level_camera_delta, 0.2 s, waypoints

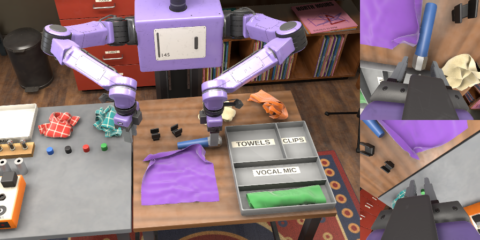R -192 1054 943, 0 100 0, -34 0 -94, 24. L 89 1119 996, 0 100 0, -7 0 100, 61. Base. Camera 1177, -2 72 69, 100 2 0

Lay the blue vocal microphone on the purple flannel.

L500524500 B500500500
